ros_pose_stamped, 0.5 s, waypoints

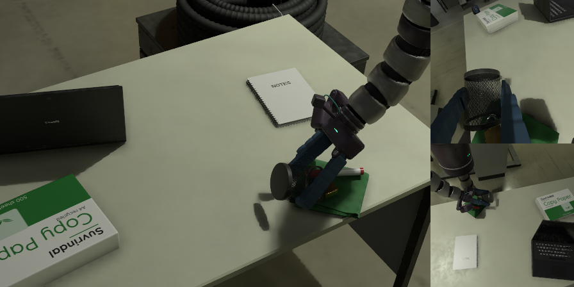R 474 -216 54, 60 45 -66, 52 -85 -11, 85. Camera 373 873 1127, 18 -72 -67, -97 -26 2
pose: {position: {x: 0.4740, y: -0.2165, z: 0.0542}, orientation: {x: -0.882, y: -0.224, z: -0.382, w: 0.160}}
gripper: {position: 0.0851}

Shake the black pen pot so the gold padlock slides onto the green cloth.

pose: {position: {x: 0.4619, y: -0.2267, z: 0.0577}, orientation: {x: -0.882, y: -0.224, z: -0.381, w: 0.161}}
gripper: {position: 0.0755}
